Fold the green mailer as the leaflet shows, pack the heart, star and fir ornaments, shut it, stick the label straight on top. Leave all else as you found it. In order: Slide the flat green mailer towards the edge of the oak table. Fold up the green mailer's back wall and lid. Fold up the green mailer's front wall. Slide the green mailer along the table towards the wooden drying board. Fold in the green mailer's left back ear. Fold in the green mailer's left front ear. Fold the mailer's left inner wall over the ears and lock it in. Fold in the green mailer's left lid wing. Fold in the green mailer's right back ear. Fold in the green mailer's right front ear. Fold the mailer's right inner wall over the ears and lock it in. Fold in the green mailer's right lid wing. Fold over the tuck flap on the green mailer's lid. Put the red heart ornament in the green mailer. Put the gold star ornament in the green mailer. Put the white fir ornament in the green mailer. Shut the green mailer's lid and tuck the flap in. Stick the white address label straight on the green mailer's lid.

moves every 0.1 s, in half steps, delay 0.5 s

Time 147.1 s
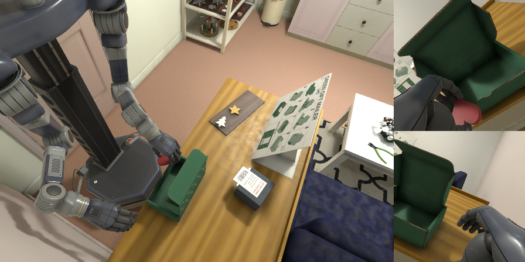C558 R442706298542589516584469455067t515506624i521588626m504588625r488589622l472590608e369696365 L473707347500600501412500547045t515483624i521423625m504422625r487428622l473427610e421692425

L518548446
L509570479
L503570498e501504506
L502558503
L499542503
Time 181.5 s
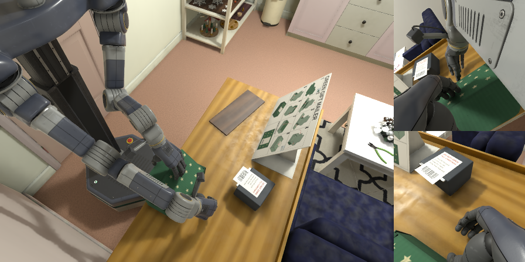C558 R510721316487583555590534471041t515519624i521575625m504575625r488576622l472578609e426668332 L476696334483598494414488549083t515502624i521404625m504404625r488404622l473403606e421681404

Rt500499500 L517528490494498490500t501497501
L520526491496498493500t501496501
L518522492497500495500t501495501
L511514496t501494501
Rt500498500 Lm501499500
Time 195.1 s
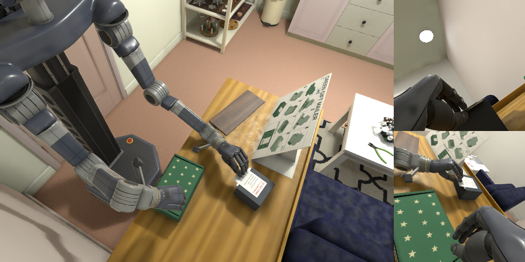C558 R483700309498599510599500517004t515537624i521556625m504557625r488557622l472559609e409693333 L548714337550541424478591534000t515462625i521447626m504447626r488448622l472447609e459696428

hold
hold
L494484506496500497500
R501498502500498500500 L490460510493500495500
L482432517490500494500
R499496503499496503500 L472414520490498494500
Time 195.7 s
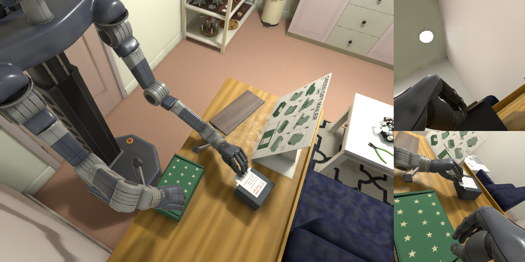C558 R483700309498599510599500517004t515537624i521556625m504557625r488557622l472559609e409693333 L548714337550541424478591534000t515459624i520447626m504447625r487449622l473450609e459696428

R499496503 L450426521491496496500
R500496500498498501500 L425448521493494495500t502486495m501504498
R501496502498496501500 L408472520495492496500
R501496502499496503500 L398486518496492497500
R501498502499496503500 L395492517496492497500
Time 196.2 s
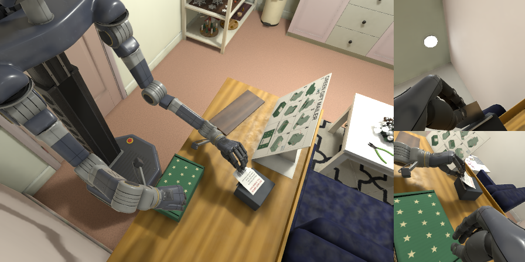C558 R483700309497599510598501518004t515537624i521556625m504557625r488557622l472559609e409693332 L546703339552535422481594529000t515457624i520447626m504446625r488454621l473450609e455698430

R503498501499496503500 L397492516496490497500
R503496501501496502500 L403496506496490497500
R501496502500496500500 L410500495499490498500
R501498502498496501500 L416504481499490498500
R501498502 L418510464499490498500
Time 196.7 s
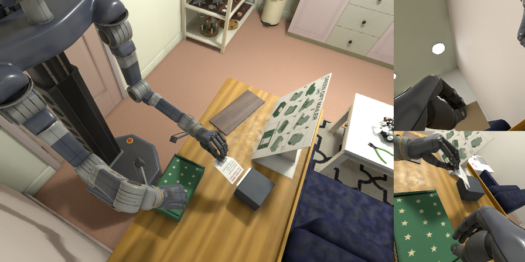C558 R484699309494599509598503522004t515537624i521556625m504557625r488557622l472559609e411692331 L523693345558530424482596524000t515457624i520447626m504446625r488454620l473450609e436706440

R501498502501498502500 L418514452500488500500
R501498502501496502500 L417518446500488500500
L424518451500488500500
R500496500498498501500 L442514462502490499500
R501496502498498501500 L461508476
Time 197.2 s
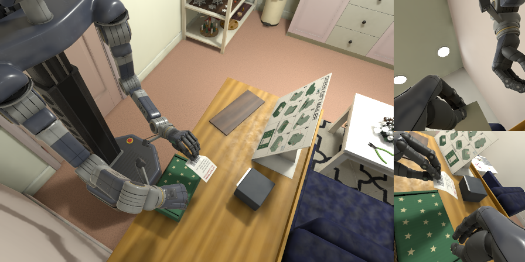C558 R484698309492599509597505525004t515537624i521556625m504557625r488557622l472559609e412690330 L498693343565527429482596520000t515457624i520447626m504446625r488454620l473450609e422707452

R499498503 L483502491500498500500
L496498500
hold
hold
hold
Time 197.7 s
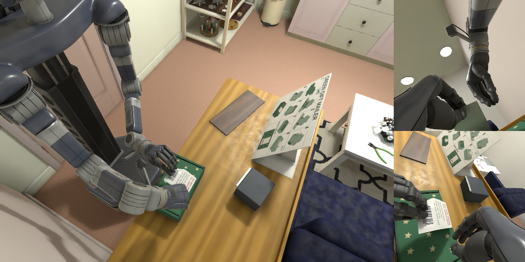C558 R485698309491599508596506528004t515537624i521556625m504557625r488557622l472559609e413689329 L479698331572527436480596519000t515457624i520447626m504446625r488454620l473450609e425707447

L498508501493498504500
R500500504 L497518502488494507500
R506506519498500505500 L495526503488494507500
R514514538497502511500 L492530507490494506500
R517520548496502514500 L489530509
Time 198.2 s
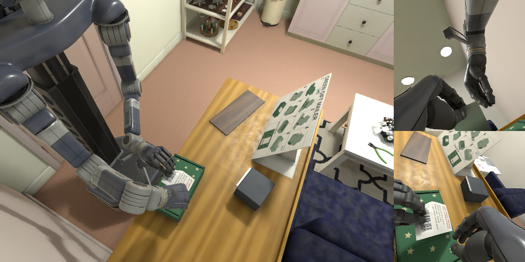C558 R485698309491599508596507528004t515537624i521556625m504557625r488557622l472559609e413689329 L477698330572527436480596518000t515457624i520447626m504446625r488454620l473450609e426707446

R516528549495502512500 L486530508
R513534543496500509500 L486526508
R511536535498500508500 L488520507
R507534526 L493512504
R505532518499500503500
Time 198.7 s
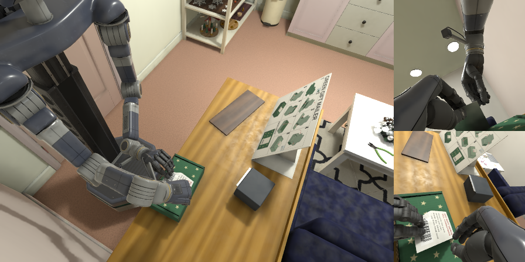C558 R487700314485599507595512527004t515537624i521556625m504557625r488557622l472559609e414689331 L476704331574525437474596509000t515457624i520447626m504446625r488454620l473450609e426707443

R500528509 L498498501
R499526503
R498526501m500501501
R496532500i501503501
R493532499m499505503r499504502
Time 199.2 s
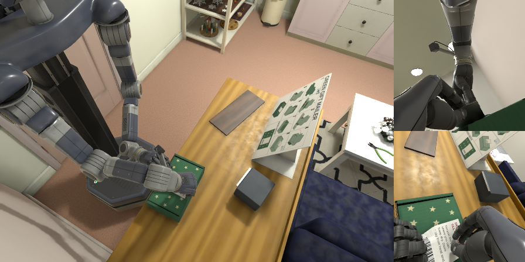C558 R490710323478597505594520526004t515537624i521556625m504557625r488557622l472559609e415691335 L474710332574525437474596509000t515457624i520447626m504446625r488454620l473450609e426707443

Ri501507503m499507504r499506502
Ri500508503m499508504r499507502
Ri500509504m499510505r499508503
Ri501511504m499511506r499508503 Lt502490496i500509496m500503498
Rt500499501i501512504m500512506r499508503 Lt500497499i500503499m500501499
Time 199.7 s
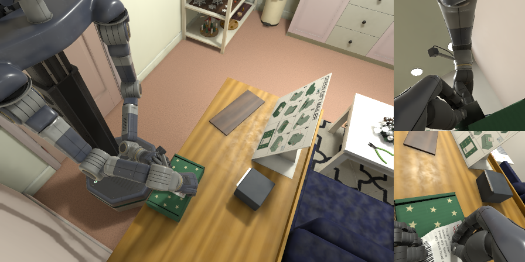C558 R491713324479598504595519526000t515537624i521552623m504552622r488553620l472559609e414692336 L474710332574526437474596509000t515458624i520447626m504446625r488454620l473450609e426707443

Ri501513504m500513506r499509503 Lt500501500i500499500m500499500r500499500l500499500
Ri501514504m500514506r499509504 Lt500502500i499498500m500498500r500497500l500497500
Rt500499500i501515504m499515506 Lt500503500i499497500m500496500r500496500l500496500
R493534499i501516504m499515506r499509504 Lt500504500i500495500m500495500r500495500l500495500
Ri501516504m499516506 Lt500507500i501494500m500495501r500491500l500491500
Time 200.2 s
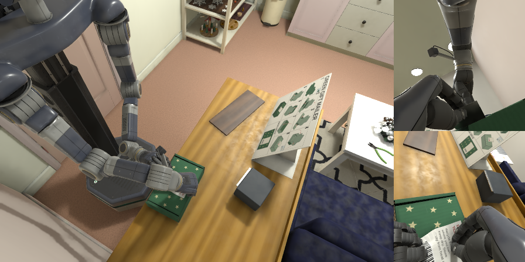C558 R491713324479598504595519526000t515537624i521551624m504552623r488555620l472559609e414692336 L474710332574525437474596508000t515458624i520447626m504446625r488454620l473450609e426707443

Ri501517505m499516507r498509504 Lt500506499m500497500r500490501l500492500
Ri501517504m499517507 Lt500505499m500499500r500492501l500493500
Ri501518504m499517507r499509504
Rm499518507 Lt501500500
Ri501519504r499509504
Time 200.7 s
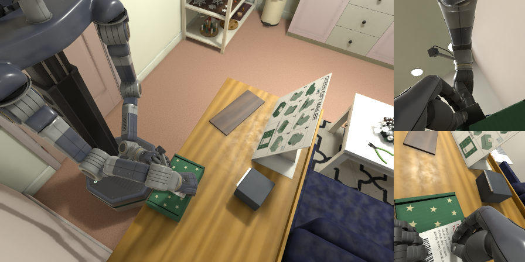C558 R491713324480598503595519526002t515536625i521553624m504553623r488556621l472559609e414692336 L473709332574525437474596508006t515463625i520443626m504441625r488449620l473445609e426707443

Rm500519507 Lt501498500
Ri501519504
Ri501519504m500520507r499509503 Lt501497500
Ri501519504m499520507 Lt501497500
Ri502520504
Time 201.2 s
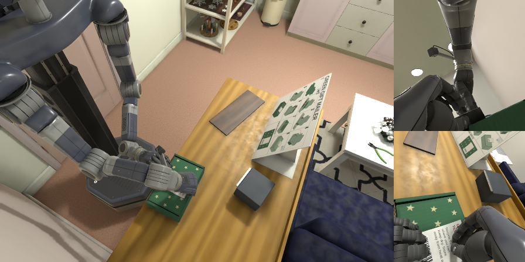C558 R490713324480598503595519526003t515536625i521554625m504554624r488557621l472559609e414692336 L473709332574525437474596508016t514470624i521439626m504440625r488440621l473437609e426707443

Rm499521507 Lt501498500
hold
Ri502520504
Rm499521508 L499500503
Ri502521504 L493498508499502503500
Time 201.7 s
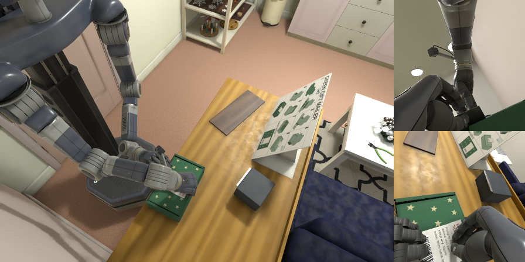C558 R490713324480598503595519526004t515536624i521555625m504555624r488558622l472559609e413692336 L473709332574525437474596508013t515468624i521439626m504440625r488439621l473437609e426707443

Rm499522508 L489498513500502504500
Rr498507503 L488496516503500505500t500501500
L487494521504500507500
L483494528505500509500
Rm499523508 L482496533504500507500
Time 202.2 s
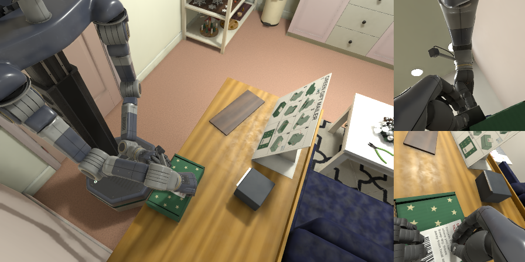C558 R490712324480598503595519526004t515536624i521556625m504556624r488558622l472559609e413692336 L472709333573525437474596508012t515466624i521439626m504440625r488439621l473437609e426707443

Rr499506502 L485498531503500505500
L495500519
hold
Rr500505502
hold
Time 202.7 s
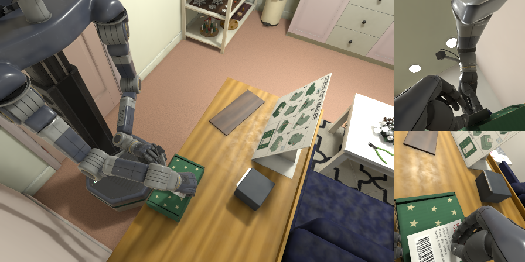C558 R490712324480598503595519526005t515536624i521557625m504556625r487559622l472559609e413692336 L467707340571531437468594511013t515467624i521439626m504440625r488439621l473437609e425707451

Rm498524507
Rr500504502
L505504497
L509506495
Ri502521503 L510506494
Rr500503501
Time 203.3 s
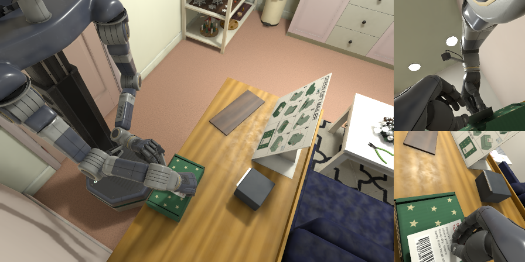C558 R490712324480598503595519526005t515536624i521557625m504556625r487559622l472559609e414692336 L465707343571533437467594512013t515467624i521439626m504440625r488439621l473437609e425707456

Rm498525508
hold
hold
R498522501i502519504 L506498522502500503500t500505500i500495500m500494500r500494500l500495500
R497506502r499502501 L510492547504500507500t500514500i500486500m500486500r500489500l500486500
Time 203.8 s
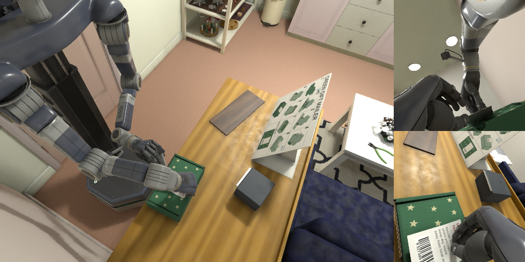C558 R490712324480598503595519526005t515536624i521557625m504556625r487559622l472559609e414692336 L465707343571533438467594512013t515467624i521439626m504440625r488439621l473437609e425707456

R496490505r500499500 L522486572509502509500t500516500i500484500m500484500r500483500l499484500e496484583
R489478509i501509501m499520505r500497499 L533480592517506509500r500488500l500489500
R468478520i499492499m500516503 L542478596524508510500
R448486529500502500500i498483497m501503500r500498499 L546478591525508509500
R457506522i498484497m501485497 L537480574521508504500
R480526509i499490498m501481496 L527486552515506503500
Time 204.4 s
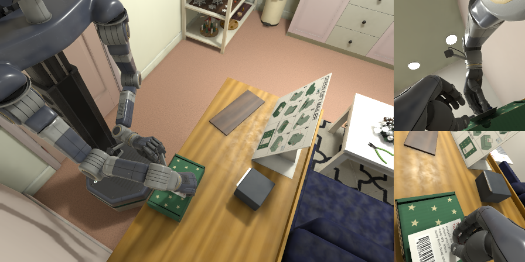C558 R490711324479598504595520526013t515536624i522567628m503562628r487561623l472559609e414691336 L466707348570536438465593514024t515472625i521434626m504433625r488434621l473431609e424707461

R494536501i500496499m501483495 L516494525508504502500e493486520
R499536498m501490495
R497528499501500502500m500495497
Ri500501500
R492506498
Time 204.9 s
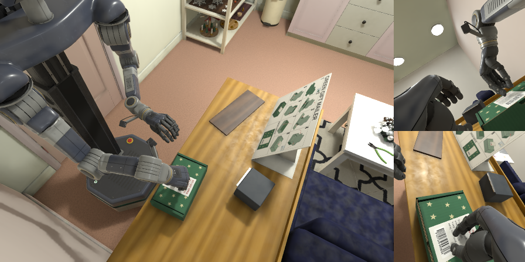C558 R482708329478597504595520525017t515536625i521561627m503576632r487558622l472559609e410695338 L477702372562553442459585534047t515484624i521422626m504422625r488422621l473420609e418697487

R490490499i500503501m500502502
R485474502r500501500
R480462509
R467474519
R459494521
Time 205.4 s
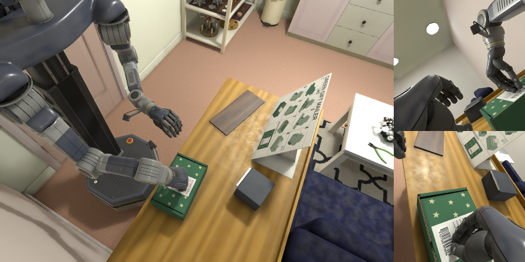C558 R482713329479598504595519525003t515536625i521555625m504555624r487556621l472559609e407697339 L479701375560556443459583538047t515484624i521422626m504422625r488422621l473420609e417695490

R471514514i500499500
R489528504
R498536501
R500534500
R498522501
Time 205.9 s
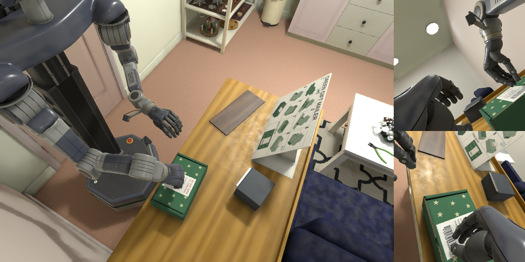C558 R477707331478597505595520525006t515536625i521557626m504557626r487558621l472559609e407697340 L479701375560556443459583538047t515484624i521422626m504422625r488422621l473420609e417695490

Ri500503500m500504501
R495504498r500501501
R495488498i500504501m499506502
R495470496502500499500i500503501
R497454490502500495500i500501501m500502501
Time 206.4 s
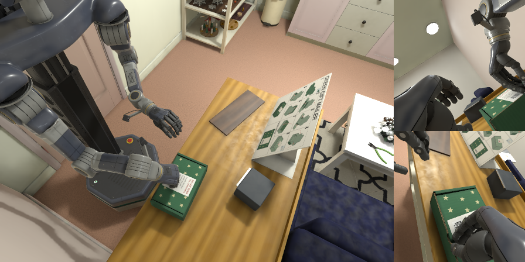C558 R474713333478597505595520525003t515536624i521555625m504554624r487557621l472559609e402700342 L479701375560556443459583538047t515484624i521422626m504422625r488422621l473420609e417695490

R496452472502500487500i500499500m500499500
R496458456505500481500
R496466456507500480500
R497476465505500484500m500499500
R498486480
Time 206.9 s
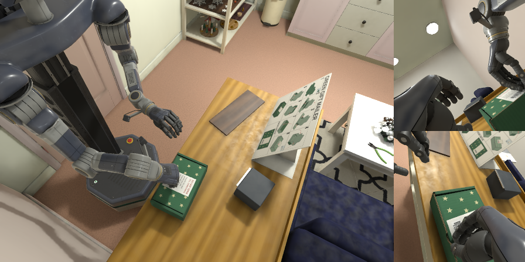C558 R474711332478597505595520525007t515536625i521558625m504559626r487558622l472559609e403699341 L480702375560556443459583538047t515484624i521422626m504422625r488422621l473420609e417695489

R499494494501500497500
hold
hold
hold
hold
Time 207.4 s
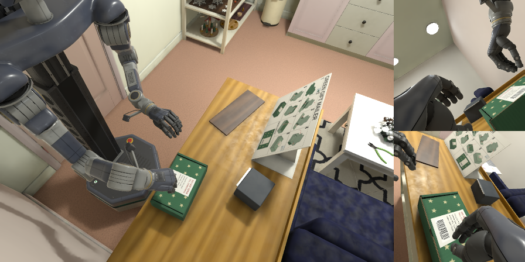C558 R474700323493599509596504526006t515536624i521557625m504557626r487558622l472559609e404698338 L479701375560556443459583538047t515484624i521422626m504422625r488422621l473420609e417695490

L497498502
R498500501 L493496504
L493496504
hold
L497500499
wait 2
